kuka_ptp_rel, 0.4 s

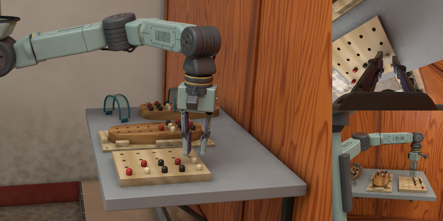R joints 5 103 93 66 77 92 41, 723 -394 61, 0 0 -100, 93 -38 0, 24. Torso joints 585. Camera 483 -1427 465, 15 95 -29, 99 -15 3

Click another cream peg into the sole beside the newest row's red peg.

PTP_REL {A1 -0.06, A2 -0.87, A3 0.56, A4 0.55, A5 0.55, A6 -0.98, A7 -0.33}
